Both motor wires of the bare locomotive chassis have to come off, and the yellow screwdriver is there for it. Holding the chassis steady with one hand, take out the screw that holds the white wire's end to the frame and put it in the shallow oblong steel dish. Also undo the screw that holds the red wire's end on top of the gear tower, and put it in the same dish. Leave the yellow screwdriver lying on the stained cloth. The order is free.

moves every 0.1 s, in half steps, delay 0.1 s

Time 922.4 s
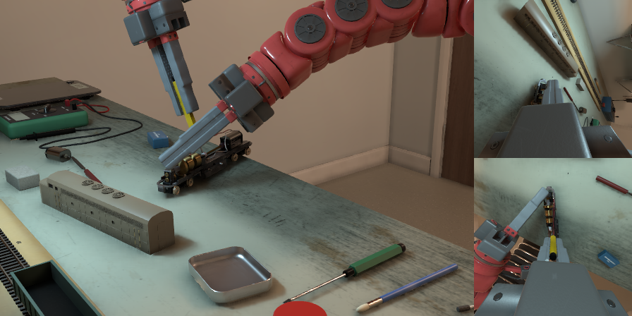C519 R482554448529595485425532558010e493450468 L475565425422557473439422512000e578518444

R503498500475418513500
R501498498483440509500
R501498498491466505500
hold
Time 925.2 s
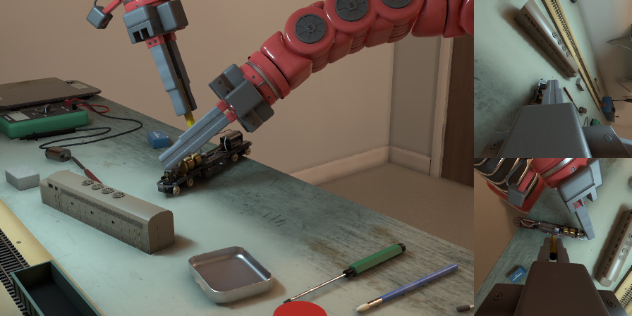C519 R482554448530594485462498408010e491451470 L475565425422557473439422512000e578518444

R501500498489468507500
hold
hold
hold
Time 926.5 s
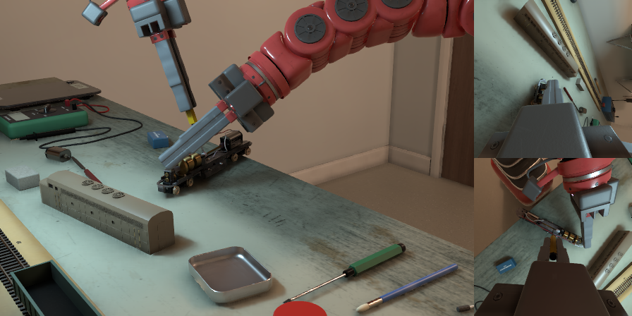C519 R482553449529594485481491402010e492449471 L475565425422557473439422512000e578518444

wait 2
R502496497
R502496494503506500500
R501496496512540494500
R501496496525582487500
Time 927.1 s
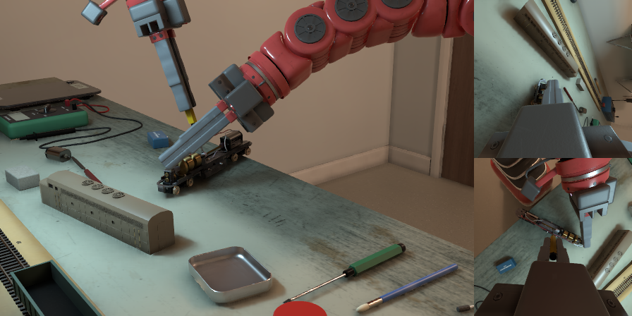C519 R482553448529595485479491403010e492449470 L475565425422557473439422512000e578518444

R501498498535614482500
R501498498540628481500
R501498498542632479500
R502498501542632479500
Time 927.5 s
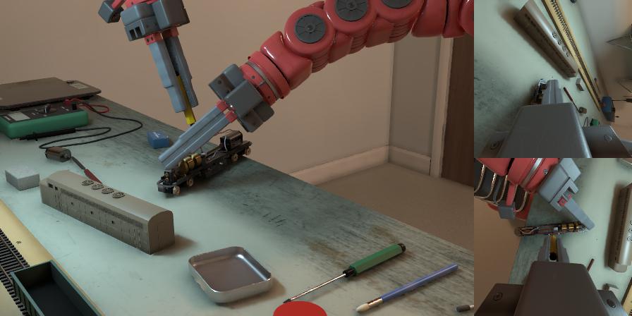C519 R482553448529594485427512433010e492449470 L475565425422557473439422512000e578518444

R502498501542634479500
R503498500542634479500
R503498500542634479500
R503498500542634479500
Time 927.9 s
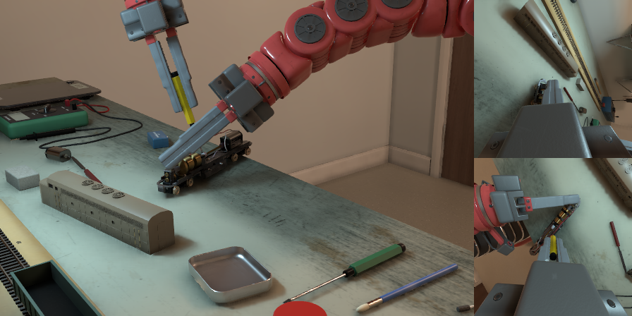C519 R482553448529595485405530505010e492449469 L475565425422557473439422512000e578518444

R503498500542634479500
R502498501542634479500
R503498500542634479500
R502498501542634479500
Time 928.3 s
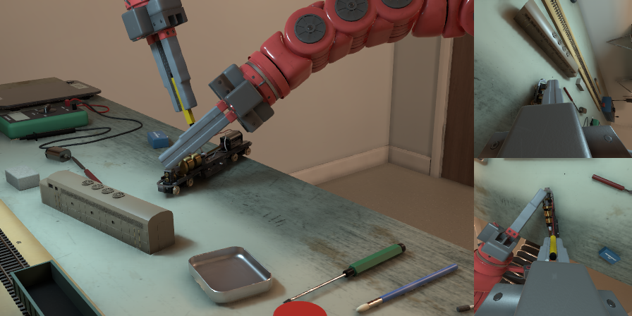C519 R482553448529595485440530574010e492449468 L475565425422557473439422512000e578518444

R504498501542634479500
R503498500542634479500
R504498501542636479500
R502498501542636479500
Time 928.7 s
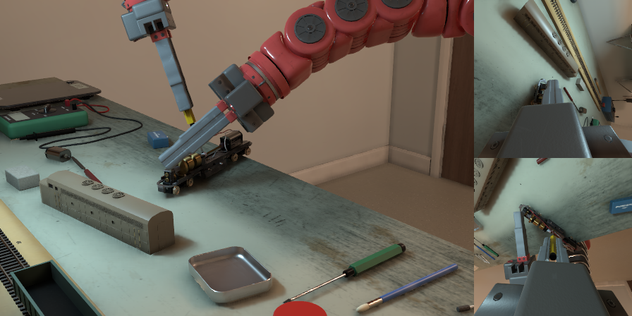C519 R482553448529595485511512599010e493450468 L475565425422557473439422512000e578518444

R502498501542634479500
R502498501542634479500
R502498501542634479500
R503496500540628481500
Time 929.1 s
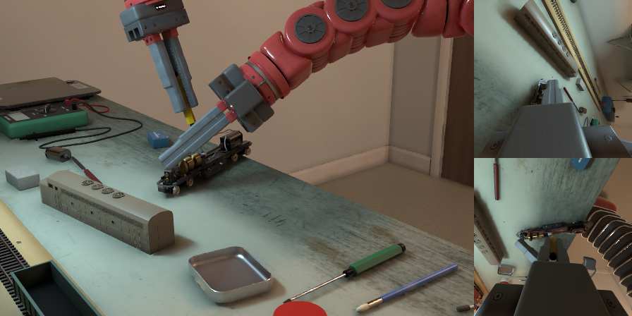C519 R482553448529594485576486564010e495451467 L475565425422557473439422512000e578518444

R506496499528592487500
R503496500516552492500
hold
hold
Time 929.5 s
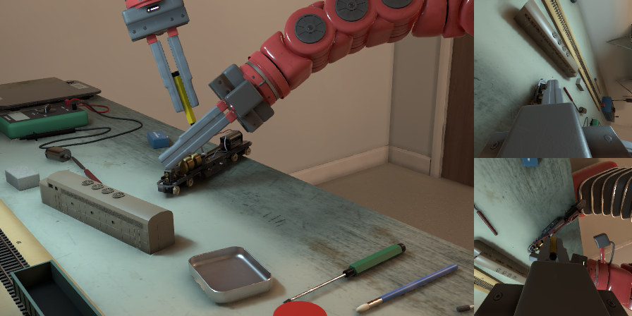C519 R482553448529594485595473518010e496452466 L475565425422557473439422512000e578518444

hold
hold
R500500497
R499502494
R499504494
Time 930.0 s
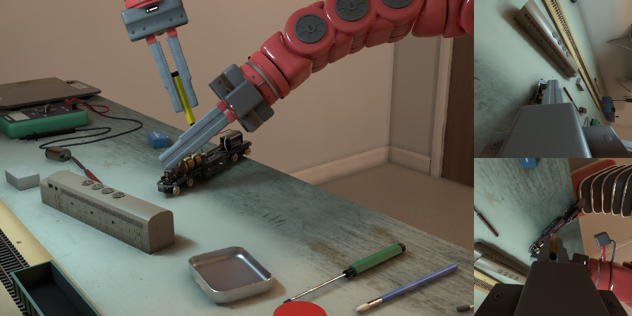C519 R482553448530594485595473516010e496452466 L475565425422557473439422512000e578518444

R500504497
R499504502
R498502503
R496500505
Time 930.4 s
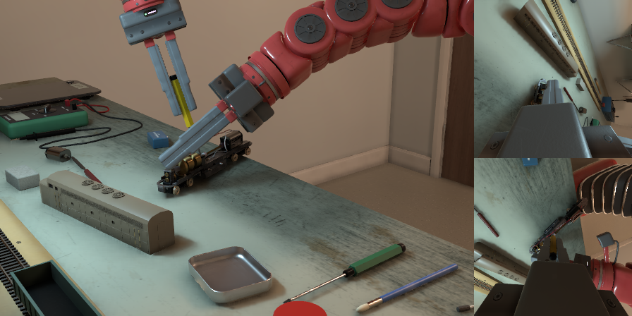C519 R481554448529594485595473516010e496454466 L475565425422557473439422512000e578518444

R496498505
R499498504
R499498504
R496498505
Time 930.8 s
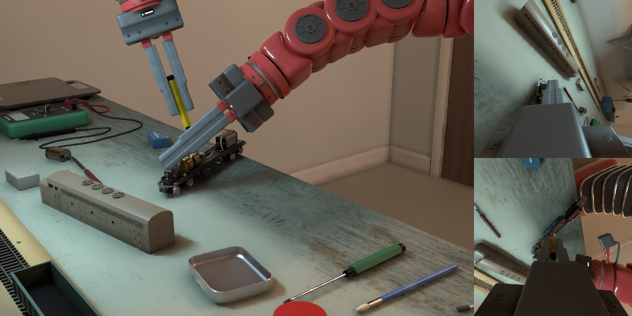C519 R480554448529594485595473516010e496455466 L475565425422557473439422512000e578518444

R496498505
hold
hold
R500498500
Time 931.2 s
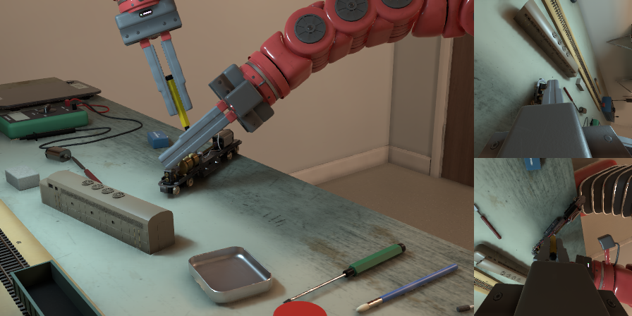C519 R480554449530594485595473516010e496456466 L475565425422557473439422512000e578518444

R504496498
R504494498
R506490499
hold
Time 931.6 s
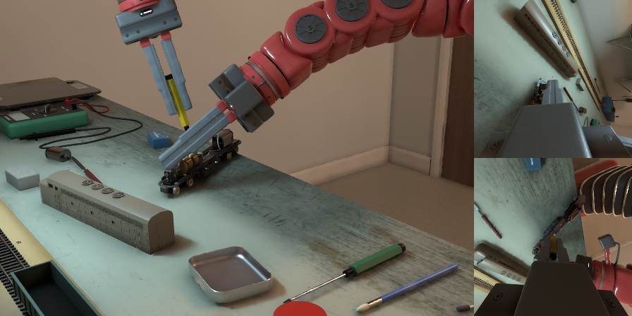C519 R480554449529595485595473516010e496455466 L475565425422557473439422512000e578518444

hold
hold
hold
R504498501
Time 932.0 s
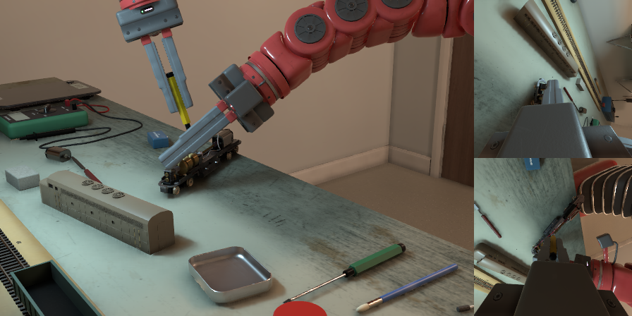C519 R480553449529595485595473516010e496454466 L475565425422557473439422512000e578518444

R506498502
R507498501
R507498501
hold
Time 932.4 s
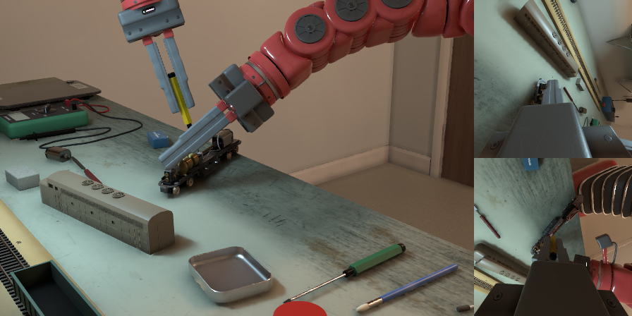C519 R481553449529594485595473516010e496453466 L475565425422557473439422512000e578518444

hold
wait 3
R503498500
hold
hold
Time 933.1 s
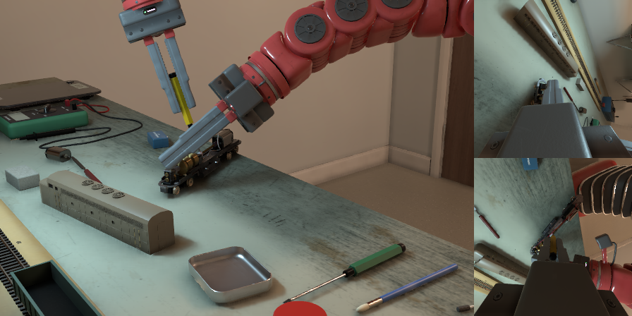C519 R481554449529594485595473516010e496453466 L475565425422557473439422512000e578518444

R503498500
R504498498
R504500498
hold
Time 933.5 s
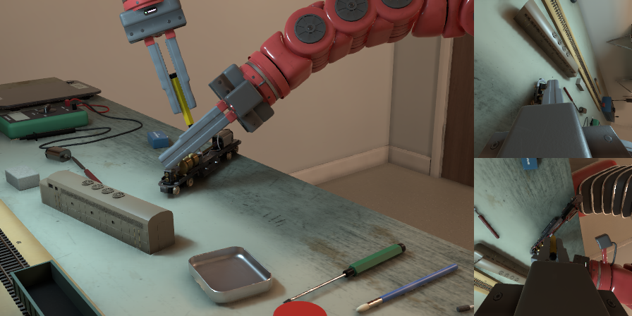C519 R481554449529594485595473516010e496453466 L475565425422557473439422512000e578518444

hold
R502500497496488502500
R504500498491474505500
R504500498487462507500
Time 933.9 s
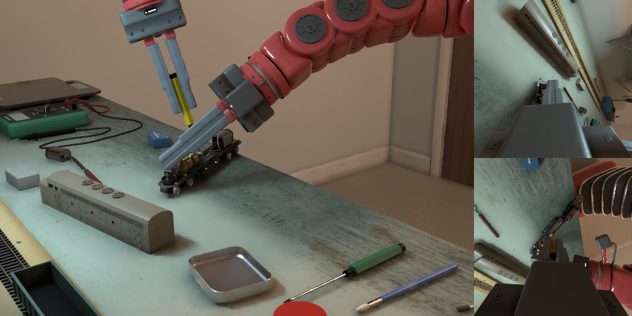C519 R481554449529595486594474519010e496453466 L475565425422557473439422512000e578518444

R504500498487460507500
R503500500491470505500
hold
hold
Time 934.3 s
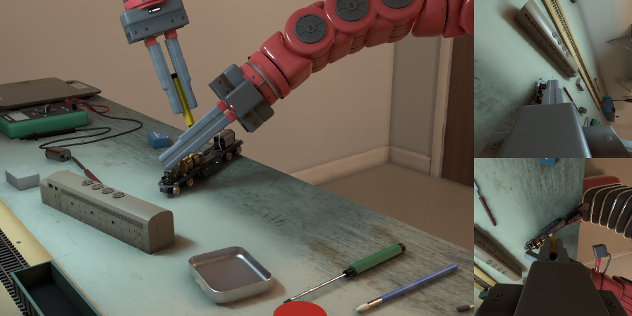C519 R481554449529595485590479539010e496452467 L475565425422557473439422512000e578518444

R503500500
hold
hold
R501500498496486502500
R501500498492472504500
